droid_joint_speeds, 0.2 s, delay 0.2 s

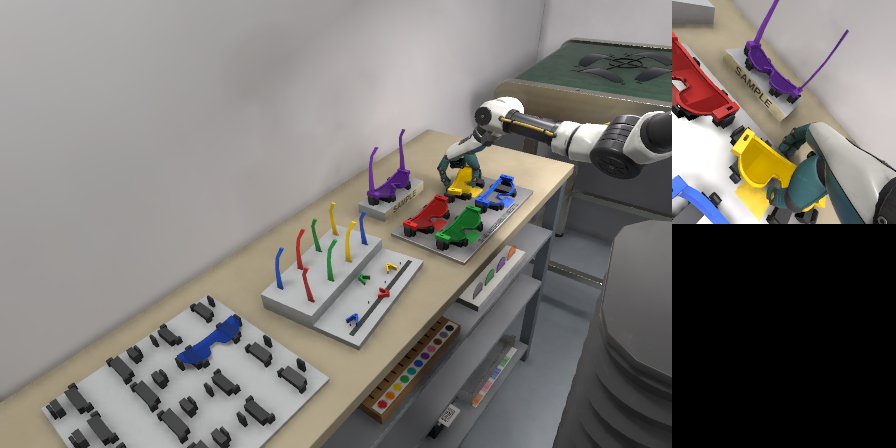R joints 28 38 59 47 -61 -26, 517 -537 28, -5 -1 -100, 100 7 -5, 53, tips 15 13 124, 24 81 125, 6 81 125, -10 41 66, -21 39 59. Torso joints 433. Base. Camera 190 590 697, 46 -69 -56, -86 -50 -9

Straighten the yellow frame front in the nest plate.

[0.00, 0.00, 0.00, 0.00, 0.00, 0.00, 0.56, 0.000, 0.031, 0.000, 0.000, -0.026, 0.000, 0.001, -0.026, -0.003, 0.000, 0.000, 0.000, 0.000, 0.000, 0.000, 0.000, 0.000, 0.000, 0.00]
